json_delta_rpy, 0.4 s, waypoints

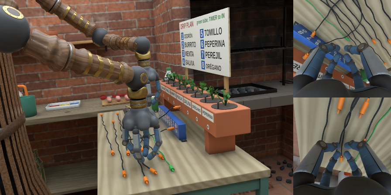R 513 -387 42, 0 0 -100, 91 -42 0, 26, tips 0 -22 179, 23 0 179, 0 23 179, -23 0 179. L 611 3 148, 3 2 -100, -100 2 -3, 26, tips 0 22 179, 23 0 179, -1 -23 179, -23 0 179. Base. Camera 402 -1271 434, 15 97 -20, 98 -17 -9

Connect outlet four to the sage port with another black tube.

{"right": {"position": {"x": 0.1, "y": 0.0, "z": 0.0}, "index": {"index_x": 0.0, "index_y": 0.0, "index_z": 0.3}, "middle": {"middle_x": 0.1, "middle_y": 0.7, "middle_z": -0.2}, "ring": {"ring_x": -0.1, "ring_y": 0.0, "ring_z": 0.0}}, "left": {"position": {"x": -7.6, "y": 50.6, "z": -15.3}, "rotation": {"roll": -0.7, "pitch": 1.2, "yaw": 25.8}, "index": {"index_x": -0.7, "index_y": -0.3, "index_z": -0.2}, "middle": {"middle_x": 0.3, "middle_y": -0.7, "middle_z": -0.1}, "ring": {"ring_x": 0.1, "ring_y": 0.1, "ring_z": 0.0}}, "base": {"forward": -0.1, "left": 0.0, "turn_left": 0.0}}
